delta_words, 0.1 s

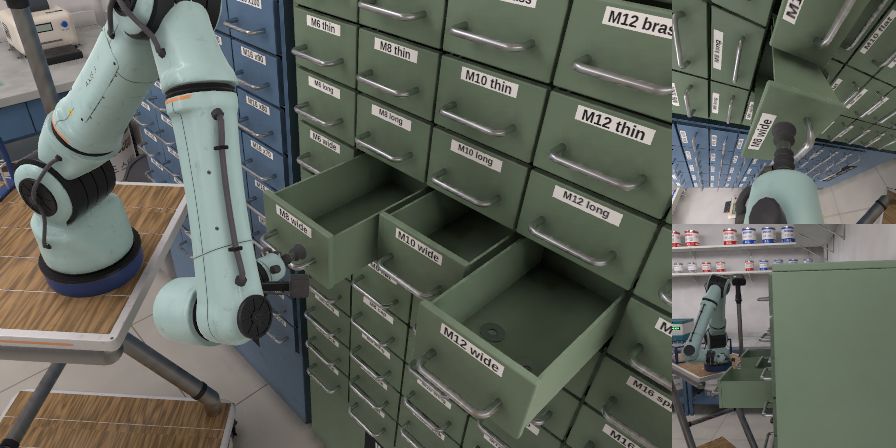R -53 505 620, 59 18 79, 37 81 -46, 40. Camera 580, 0 59 81, 100 0 0

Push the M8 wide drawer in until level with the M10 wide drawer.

R left 1 up 1 away 1 tipaway 0
